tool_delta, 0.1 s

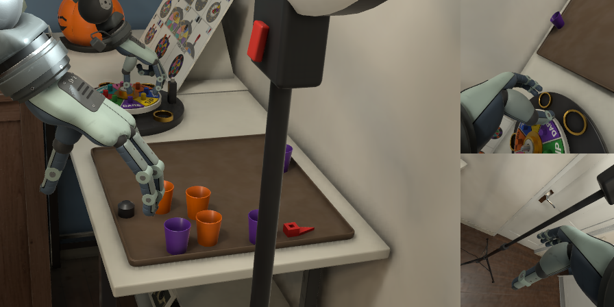R -99 350 621, 0 100 0, 100 0 -10, 81, tips 13 -10 103, 18 89 104, 3 90 105, -11 90 102. L -151 607 1523, 0 100 0, -99 0 -17, 42, tips 13 -12 104, 20 -67 105, 5 -67 105, -8 -34 55. Base. Camera 707, 3 44 90, 100 -6 0

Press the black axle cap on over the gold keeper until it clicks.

R500500500500500500500 L551487501500500530497t500498500i500501500m500501500r499500499 B500500500
